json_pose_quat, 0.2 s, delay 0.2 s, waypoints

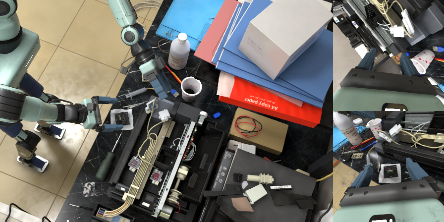R 444 22 78, 73 51 -45, 57 -82 0, 94. L 582 131 167, 74 -44 -51, -3 73 -68, 68. Camera 715 -493 1478, -7 39 -92, 93 36 8
{"right": {"position": [0.444, 0.022, 0.078], "rotation": [0.157, -0.814, -0.254, -0.498], "gripper": 0.094}, "left": {"position": [0.582, 0.131, 0.167], "rotation": [0.369, -0.162, 0.855, -0.328], "gripper": 0.068}}

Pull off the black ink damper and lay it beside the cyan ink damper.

{"right": {"position": [0.429, 0.012, 0.115], "rotation": [0.158, -0.813, -0.256, -0.498]}, "left": {"position": [0.575, 0.136, 0.208], "rotation": [0.368, -0.162, 0.854, -0.329], "gripper": 0.094}}
